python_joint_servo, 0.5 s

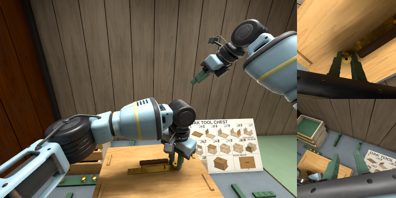R joints 117 12 -48 45 78 -89 -15, 662 -103 533, 46 51 -72, 75 -67 0, 34. L joints 109 5 -85 76 93 -96 -144, 484 -27 252, 0 1 -100, 58 81 1, 22. Torso joints 492. Base. Head 10 19. Camera 139 16 619, 93 16 -32, 17 -99 0
right.servo_j([2.048, 0.215, -0.830, 0.790, 1.361, -1.551, -0.257])
right.gripper.move(0.034)
left.servo_j([1.894, 0.090, -1.487, 1.331, 1.626, -1.684, -2.519])
left.gripper.move(0.022)
torso.move(0.492)
base.move(0.000, 0.000, 0.000)
head.move(0.170, 0.327)

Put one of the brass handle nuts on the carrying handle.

left.servo_j([1.894, 0.089, -1.486, 1.329, 1.626, -1.685, -2.519])
left.gripper.move(0.033)
